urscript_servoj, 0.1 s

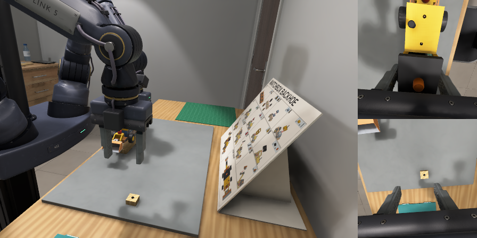R joints -3 29 -4 89 -18 63 97, 502 -248 130, -1 4 -100, 100 0 -1, 62. L joints -49 38 -27 108 -2 45 118, 400 43 74, 0 0 -100, -100 -1 0, 68. Torso joints 463. Base. Camera 686 -622 369, -17 92 -35, 98 21 7
servoj([-0.0481, 0.5090, -0.0766, 1.5453, -0.3090, 1.1070, 1.6922]) # right
rq_move(111) # right
servoj([-0.8474, 0.6699, -0.4764, 1.8900, -0.0347, 0.7856, 2.0521]) # left
rq_move(98) # left
set_torso([0.463])
set_base([0.000, 0.000, 0.0000])

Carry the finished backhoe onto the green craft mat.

servoj([-0.8569, 0.6463, -0.4842, 1.8784, -0.0407, 0.8228, 2.0524]) # left
rq_move(110) # left
set_base([0.000, 0.000, -0.0001])
